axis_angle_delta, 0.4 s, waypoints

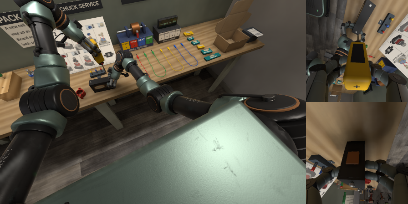R 682 15 55, 23 57 -79, -96 25 -10, 37, tips 0 -33 131, 12 21 129, -12 21 129. L 684 6 295, 13 -37 -92, 96 27 3, 36, tips 0 27 145, 12 -25 146, -12 -25 146. Base. Camera 116 -30 649, 44 -22 -87, -45 -89 0

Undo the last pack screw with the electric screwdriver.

right position: 0.0 0.0 0.5; rotation: 1.00 -0.09 0.00 1.7; gripper: 2.2; thumb: 0.0 1.3 -0.4; index: 0.0 -1.0 -0.5; middle: 0.0 -1.1 -0.6
left position: 1.2 3.3 8.1; rotation: -0.26 -0.92 0.29 14.2; gripper: 2.1; thumb: 0.0 -2.7 -1.0; index: 0.0 2.2 -0.8; middle: 0.0 2.0 -0.6
base: 0.0 0.0 0.0
